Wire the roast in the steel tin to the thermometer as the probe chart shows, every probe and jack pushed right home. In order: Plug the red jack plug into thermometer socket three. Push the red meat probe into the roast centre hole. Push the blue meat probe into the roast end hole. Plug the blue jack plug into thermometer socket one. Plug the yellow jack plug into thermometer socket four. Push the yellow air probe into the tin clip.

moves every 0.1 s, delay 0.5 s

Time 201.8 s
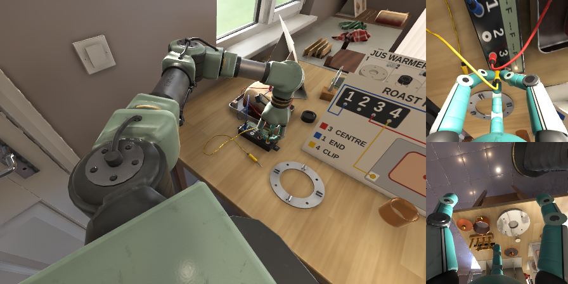C548 R623570184500600500485500599142t500418647i571541647m429541647e597539124 L551620369500600499546501589010t500514646i511493646m489493646e481550369 E557548

L499498498
L499500499
L499501499
L499503499
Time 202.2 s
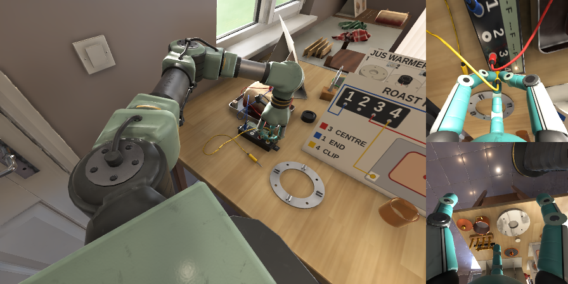C548 R623570183500600500485500599142t500418647i571541647m429541647e597539124 L551621369500600499547501589005t500511644i509495643m491495644e481550369 E557548

L499505499
L499507499
L499508499
L498509499
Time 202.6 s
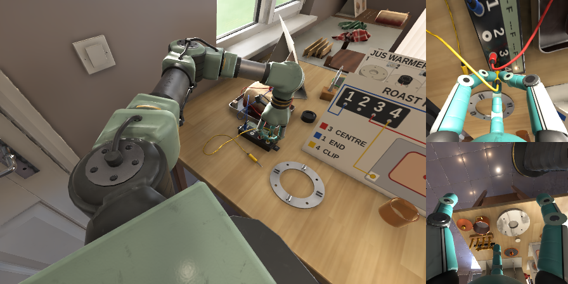C548 R623570183500600500485500599142t500418647i571541647m429541647e597539124 L551621369500600499546501589005t500511644i508495643m491495644e481550369 E557548

L498509500
L498509500t500478485i473515477
hold
L498505499
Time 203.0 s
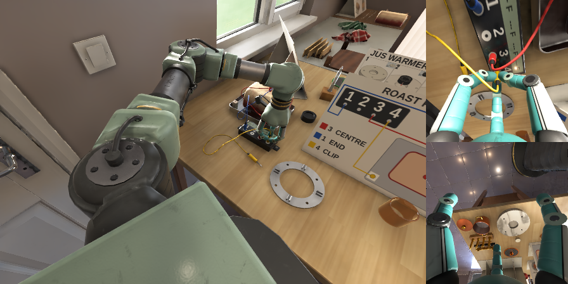C548 R623570184500600500485500599142t500418647i571541647m429541647e598539124 L551622369500600500546500589005t500511644i508495643m491495644e482551369 E557548

hold
hold
L498503499t500488493i485509490m516510489
L498500499t500499500i499500500m501500500
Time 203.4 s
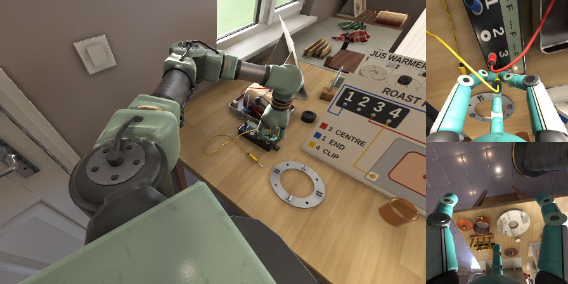C548 R623570184500600500485500599142t500418647i571541647m429541647e598539124 L551623369500600500546500589004t500511643i508495643m491495644e482551369 E557548

L498498499t500501500i501499500m499499500
L498494500t500502500i502499500m498499500
L498487499t500503500i502498500m497499500
L498478499
L498468498500497500500m499499500
L496461497500492500500t500503501i504498501m496498501
L491456493500485500500t500504502i505497502m495497502
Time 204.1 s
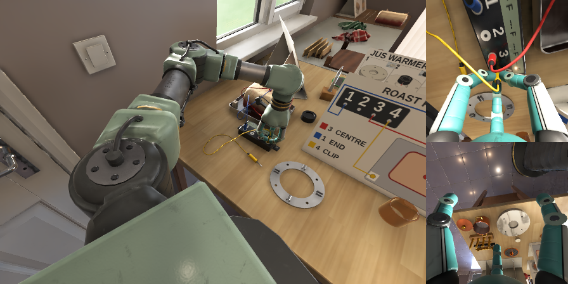C548 R623570184500600500485500599142t500418647i571541647m429541647e598539124 L551622369500600499546501589009t500513644i510494644m490494644e481551369 E557548

L484461489500478500500t500504502i505497502
L477489483500474500500t500503501i504498502m497498501
L472520479500472501500t500502500
L472539479500475501500t500502500m498499500
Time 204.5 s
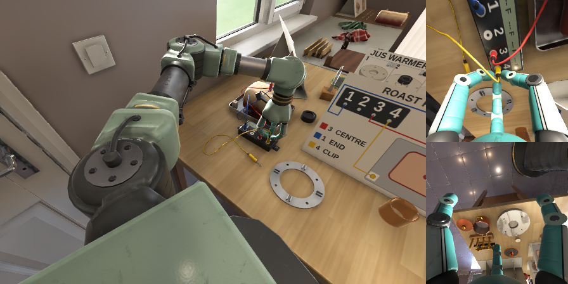C548 R623570183500600500485500599142t500418647i571541647m429541647e597539124 L551614368500600499545501590014t500516644i512493644m487493644e480546369 E557548

L476539483500479500500i501500500
L483531487500485500500
L488521491499489500500
L493510494
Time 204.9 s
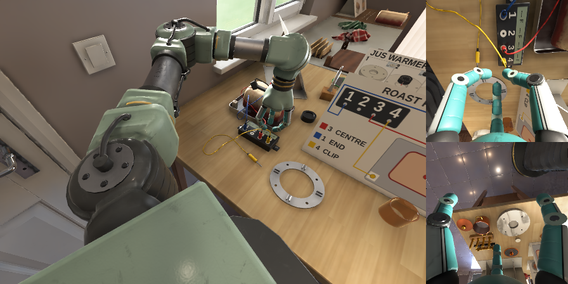C548 R623570184500600500485500599142t500418647i571541647m429541647e597539124 L545605364500600500518500598025t500520646i517490646m482490646e473541369 E557548

hold
hold
L499499500
hold
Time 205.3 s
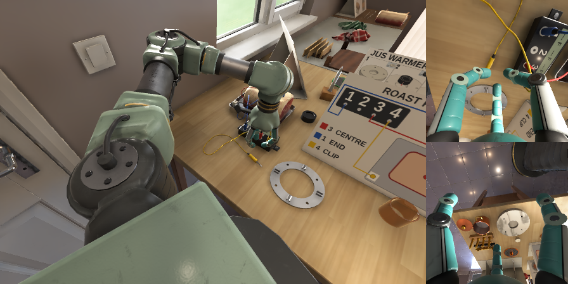C548 R623570184500600500485500599142t500418647i571541647m429541647e598539124 L537618358500600500492500600027t500522646i518489646m481489646e469547369 E557548

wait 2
L499504499501500500500
L500510498
L500516496
L501519496
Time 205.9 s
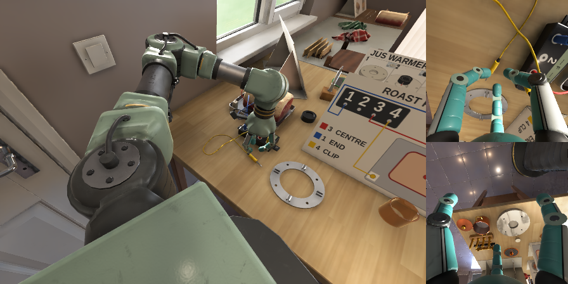C548 R623570184500600500485500599142t500418647i571541647m429541647e598539124 L536620357500600499489501599027t500522646i518489646m481489646e468547369 E557548

L500520497
L500518498
L499513499
L499509499t500496500i497502500m503502500
L499505500i496502500
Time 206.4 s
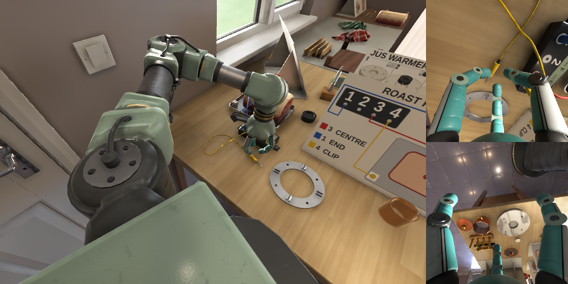C548 R623570184500600500485500599142t500418647i571541647m429541647e598539124 L536625356500600500489500599027t500522646i518489646m481489646e469550369 E557548

L499503500t500495500i496502500m504502500
L499502500t500495500i496502500m504502500
Lt500495500i496502500m504502500
L499502499t500501500i500499500m504502500
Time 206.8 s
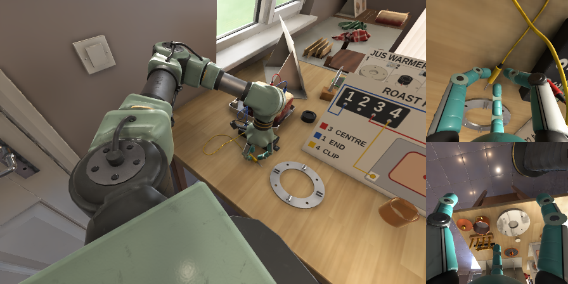C548 R623570184500600500485500599142t500418647i571541647m429541647e598539124 L536631355500600500489500599027t500522646i518489646m481489646e470552369 E557548

Li501500500m504502500
Lm505502500
Lt500499500i499500500m501500500
Lt500495498i494502497m504502497
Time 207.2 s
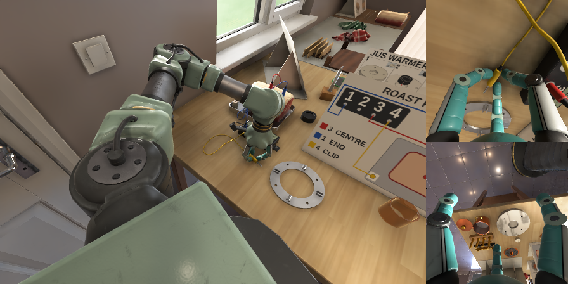C548 R623570184500600500485500599142t500418647i571541647m429541647e598539124 L536632356500600500489500599018t500516647i515491647m485491646e470553369 E557548

Lt500493497i491503496m506503496
hold
hold
L499498500t500497499
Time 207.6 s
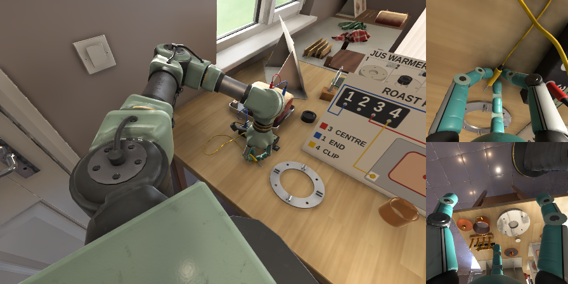C548 R623570184500600500485500599142t500418647i571541647m429541647e598539124 L537632356500600500489500599017t500518647i517492647m488493647e471553370 E557548

L499495500e503495500
L499490500
L499485500
L499483499
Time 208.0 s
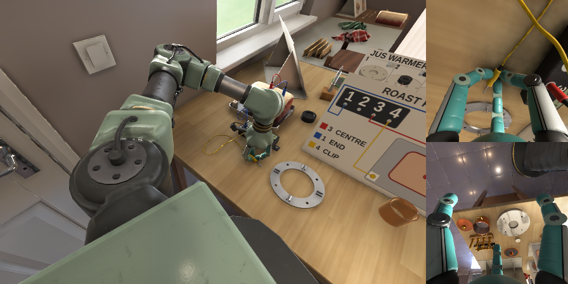C548 R623570184500600500485500599142t500418647i571541647m429541647e598539124 L537633356500600500489500599012t500514645i515492646m489495645e471553369 E557548

L499483499
L499488499i493505497
L499494500
hold
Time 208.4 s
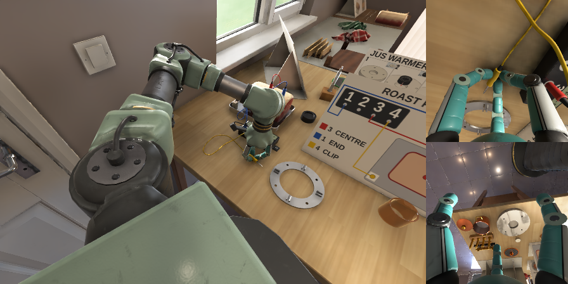C548 R623571184500600500485500599142t500418647i571541647m429541647e597539124 L536631355500600500489500599012t500513645i515491646m490496645e470552369 E557548

Li492504497
Li493504497
L499497500
L497490501
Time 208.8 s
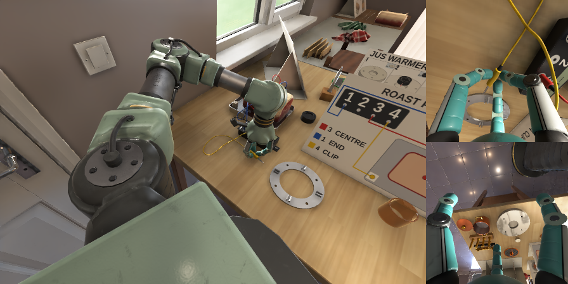C548 R623571184500600500485500599142t500418647i571541647m429541647e597539124 L536626355500600500489500599012t500513645i515492646m490496645e470550369 E557548

L495481504
L489469511
L482461518
L474462527
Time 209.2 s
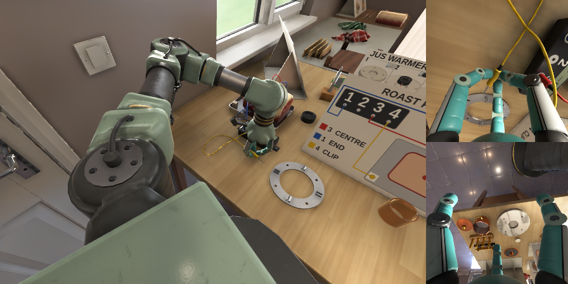C548 R623571184500600500485500599142t500418647i571541647m429541647e597539124 L536626356500600500489500599012t500513645i515492647m490496645e470550369 E557548

L469468532
L465474536
L464476537
L465477538
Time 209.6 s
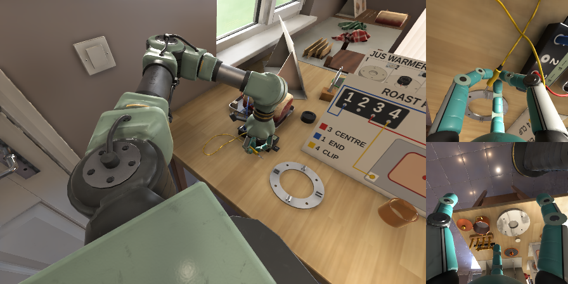C548 R623571184500600500485500599142t500418647i571541647m429541647e597539124 L534619358500600500489500599012t500513645i515492647m490496645e464545369 E557548

L465478537
L467480534
L470482530
L476485524
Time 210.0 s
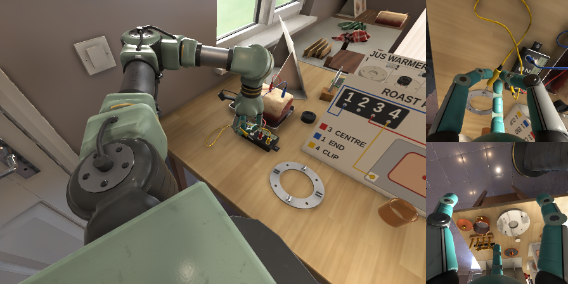C548 R623571184500600500485500599142t500418647i571541647m429541647e598539124 L523607370500600500489500599012t500513645i515492647m490496644e451543367 E557548

L482488518
L490493510
hold
hold
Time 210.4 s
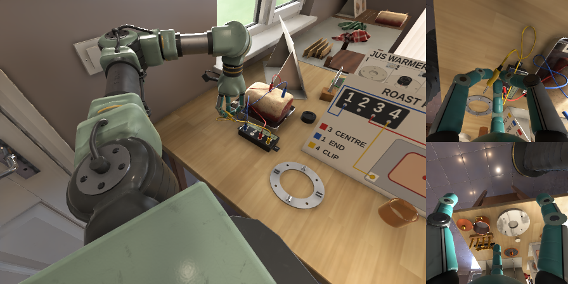C548 R623571184500600500485500599142t500418647i571541647m429541647e598539124 L511599384500600500489500599012t500513645i515492647m490496644e442543364 E557548

hold
hold
hold
L500498499
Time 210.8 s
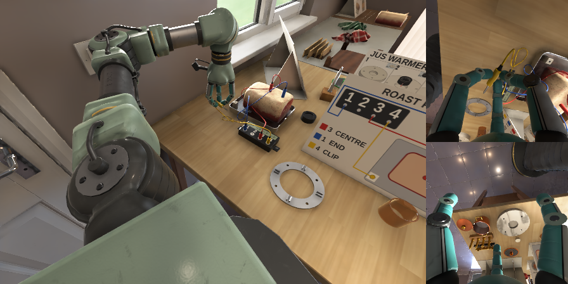C548 R623571184500600500485500599142t500418647i571541647m429541647e598539124 L505596390500600500489500599012t500513645i515492647m490496644e440543363 E557548

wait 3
B500500495
B500500482
B501501464
B501501449
B501501441
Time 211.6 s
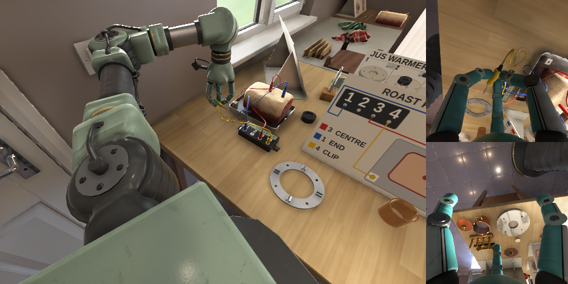C548 R623571184500600500485500599142t500418647i571541647m429541647e598539124 L505596390500600500489500599012t500513645i515492647m490496644e440543363 E557548

B501501440
B502502446
B501501459
B500501478
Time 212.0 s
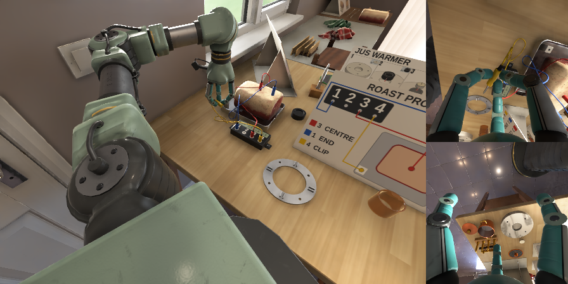C548 R623571184500600500485500599142t500418647i571541647m429541647e598539124 L505596390500600500489500599012t500513645i515492647m490496644e440543363 E557548

hold
hold
hold
hold
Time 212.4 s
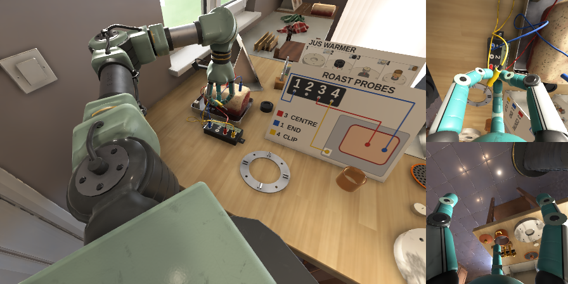C548 R623571184500600500485500599142t500418647i571541647m429541647e597539124 L505596390500600500489500599012t500513645i515492647m490496644e440543363 E557548

hold
hold
hold
L498499500501500500500
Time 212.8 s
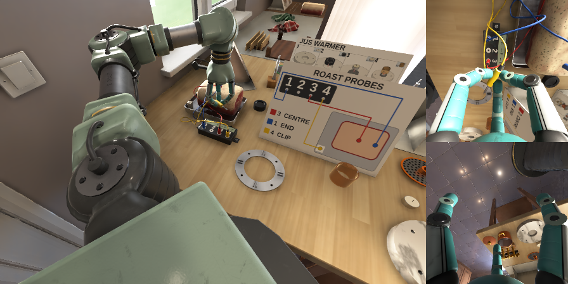C548 R623571184500600500485500599142t500418647i571541647m429541647e598539124 L505596390500600500489500599012t500513645i515492647m490496644e440543363 E557548

L495499503506503499500
L491500507512506499500
L483502514523510499500
L477503520532514499500
L473503524538516501500
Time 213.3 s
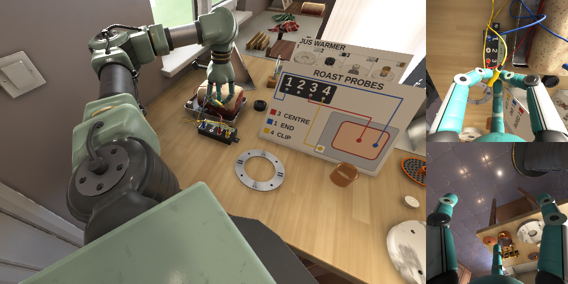C548 R623571184500600500485500599142t500418647i571541647m429541647e598539124 L505596390500600500489500599012t500513645i515492647m490496644e440543363 E557548

L472503525539517503500
L473504524538515505500
L475504524537514506500
L477504523536512507500e476507481
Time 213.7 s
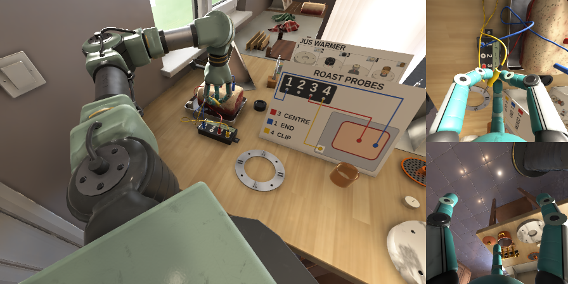C548 R623571184500600500485500599142t500418647i571541647m429541647e598539124 L501597395501598520498480598012t500513645i515492647m490496644e431546359 E557548

L477505523535510507500e482506484
L476506523535508508500e488505489
L476507524536507510500e498504497
L476511523537506511500e509502507
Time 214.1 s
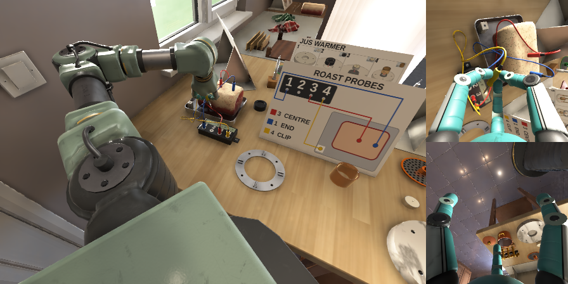C548 R623571184500600500485500599142t500418647i571541647m429541647e598539124 L491598406506578563518437576011t500513645i515492647m490496644e418549351 E557548

L478515522535505511500e523501519
L482516519531504509500e534502525
L488514515524502507500i492504497
L493510509516501505500
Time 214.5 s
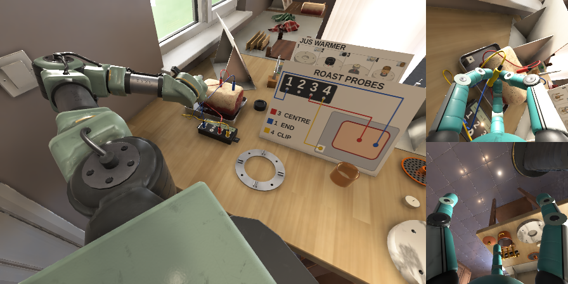C548 R623571184500600500485500599142t500418647i571541647m429541647e598539124 L483600415510544589533414539011t500513645i515492647m490496644e413551347 E557548

L496505504508500502500
hold
hold
hold
